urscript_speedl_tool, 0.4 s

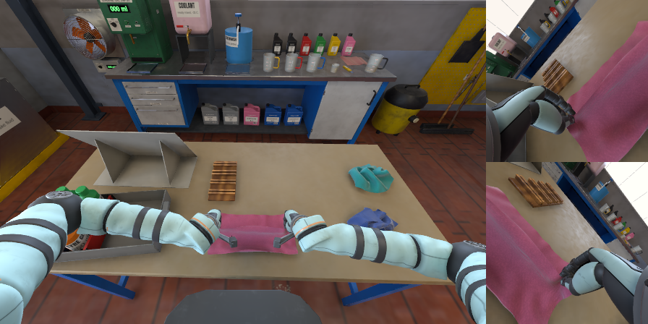R 150 606 267, 1 100 -4, 0 4 100, 0, tips 10 40 101, 18 44 104, 5 48 105. L -88 605 269, -1 100 -3, -1 -3 -100, 0, tips 11 -39 102, 18 -46 104, 2 -46 104. Base. Head 0 45. Camera 1504, 0 72 69, 100 0 0

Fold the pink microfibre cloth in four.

speedl(in_tool([0.001, 0.039, 0.043, -0.07, 0.00, 0.00]), a=5) # right
rq_move(255) # right
set_thumb([0.000, 0.000, 0.000]) # right
set_index([0.000, 0.000, 0.000]) # right
set_middle([0.000, 0.000, 0.000]) # right
speedl(in_tool([0.001, -0.038, 0.043, 0.05, 0.00, 0.00]), a=5) # left
rq_move(254) # left
set_thumb([0.000, 0.000, 0.000]) # left
set_index([0.000, 0.000, 0.000]) # left
set_middle([0.000, 0.000, 0.000]) # left
set_base([0.000, 0.000, 0.000])
set_head([0.00, 0.00])
